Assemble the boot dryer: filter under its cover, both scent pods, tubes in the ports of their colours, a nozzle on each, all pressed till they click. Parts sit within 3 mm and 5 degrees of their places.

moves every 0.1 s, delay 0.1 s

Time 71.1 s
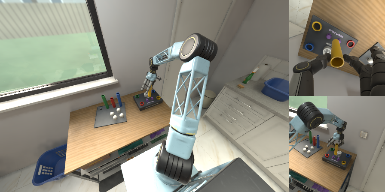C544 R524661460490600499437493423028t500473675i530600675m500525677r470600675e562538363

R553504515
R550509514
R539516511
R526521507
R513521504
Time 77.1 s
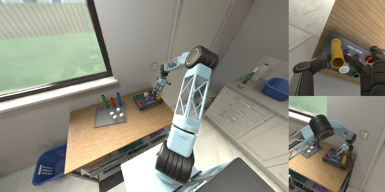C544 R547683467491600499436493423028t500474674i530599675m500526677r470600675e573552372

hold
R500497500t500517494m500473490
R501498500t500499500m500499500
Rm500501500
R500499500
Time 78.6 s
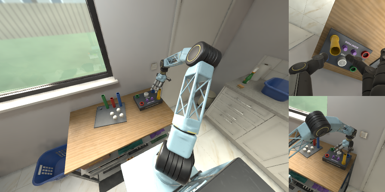C544 R541668467491600500436494423049t500463676i530622659m500535678r470621661e569545368

R449490495
R447496494i500501499r500503497
R448498494
R447499493499499499500
R447500491r500503497e476500506
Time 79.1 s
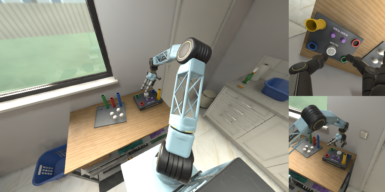C544 R514665464492600499437494423049t500463676i530624657m500535678r470619662e556542370

R447501491r500503497e476501505
R448500491500500500500r500503497e475501505
R448500491500500499500r500507494e473501505
R448500491499500499500
R448500491r500508493
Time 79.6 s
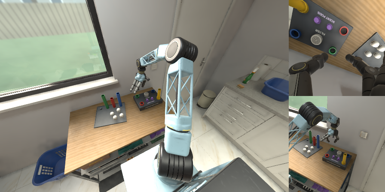C544 R487666460493600498437494423049t500463676i530624657m500535678r470622660e542543373

R448500491r500503497
R448500491500500499500
R448501491
R447501491499499499500
R448501491
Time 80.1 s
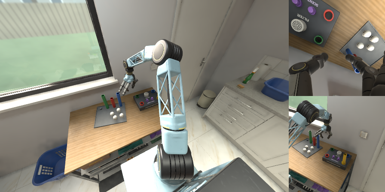C544 R459666455495600497437494423049t500463676i530624657m500535678r470624657e526546375

R448500491
R448501490500500500500
R451502491
R459504493500500500500
R471507495499500500500
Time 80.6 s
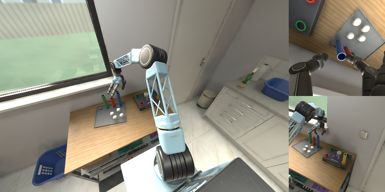C544 R433667451496600496437495423049t500463676i530624657m500535678r470625657e510552378

R486511498
R496513500500500500500
hold
hold
hold
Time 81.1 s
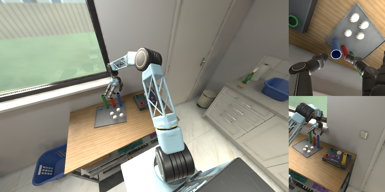C544 R429671450496600495437494423049t500463676i530624657m500535678r470625657e507555379

R501500500
R500502501
R500508502
R499514502
R500521501
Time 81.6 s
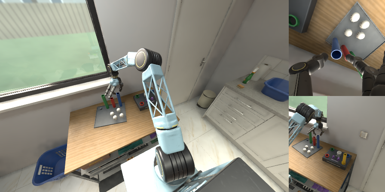C544 R429674451496600495437494423049t500463676i530624657m500535678r470625657e506556380

R500521500
R500517500
R499509500
R500504500
R500501500
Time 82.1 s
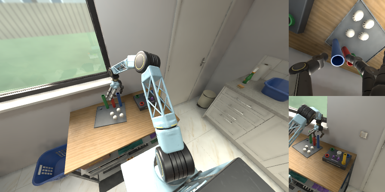C544 R429682451496600495437494423049t500463676i530624657m500535678r470625657e505560382

hold
hold
hold
R499501499t500501500m500498500
Rt500504500m500495500
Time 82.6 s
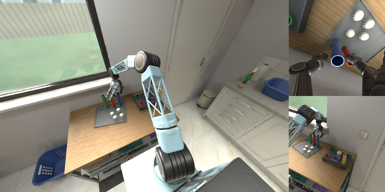C544 R429682451496600496437494423049t500463676i530624657m500535678r470625657e505560382

R499501500t500505500m500495500
Rm500495500
R500500500t500504500m500495500
Rt500504500m500495500
Rt500504500m500495500
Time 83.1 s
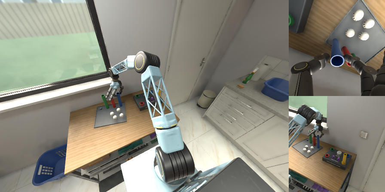C544 R429682451496600496437494423035t500469676i530624657m500528678r470625657e505560382

R500499500t500504500m500495500
R500491500t500505499i500499501m500491497r500499501
R500481500t500518494i500494505m500472488r500494505
R502469500t500530487i500493506m500456476r500493506
R505462501t500533485i500492506m500452473r500492506
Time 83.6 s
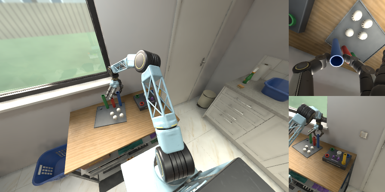C544 R429675451496600496437494423029t500472675i530620661m500524677r470620661e506557380

R515458507t500534484i500492506m500452473r500492506
R526460512t500533485i500492506r500492506
R537467518i500492505r500492505
R543475520i500492505r500492505
R547484522i500492505r500492505
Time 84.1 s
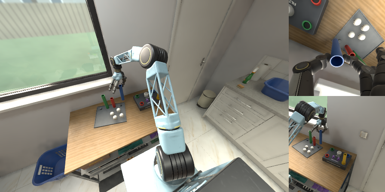C544 R443657458496600496437494423028t500473675i530608669m500524677r470608669e516549377

R548489523i500492505r500492505
R549493523i500492505r500492505
R549494523i500493503r500493504e528502504
R549494523
R549494523
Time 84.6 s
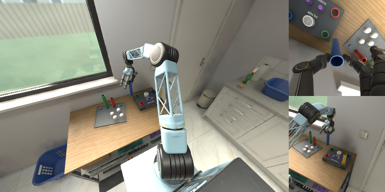C544 R469652470496600495437494423028t500473675i530597675m500524677r470598675e530549378

R549494523i500498501
R549494523
R550495523
R549495523
R548494522
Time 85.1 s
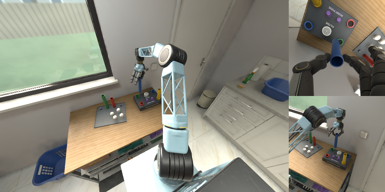C544 R495649482496600495437494423028t500473675i530595676m500524677r470597676e541553381

R549494522
R549495523
R549497523
R548501523501501500500
R546506521
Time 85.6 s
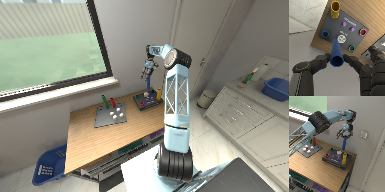C544 R521647493495600495437493423028t500473675i530595676m500524677r470597676e550560385

R537514517
R525520512
R511521506
R504517502
R500510500
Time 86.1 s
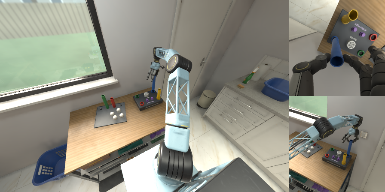C544 R533657499495600496436494423028t500473675i530595676m500524677r470597676e554568389

hold
hold
hold
hold
hold
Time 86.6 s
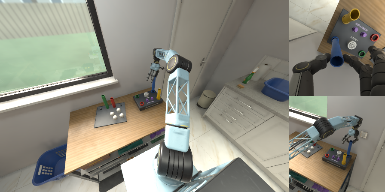C544 R533657499496600496436494423028t500473675i530595676m500524677r470597676e554568389

R500502500
R500504500
R500505500
R500505500
R500505500
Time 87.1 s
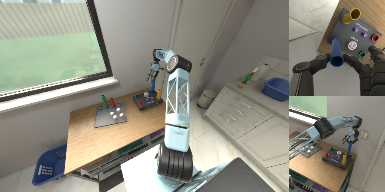C544 R533660499496600496436494423028t500473675i530595676m500524677r470597676e554569390

R500505501
R500505501
R500505500
R500505499
R500505500
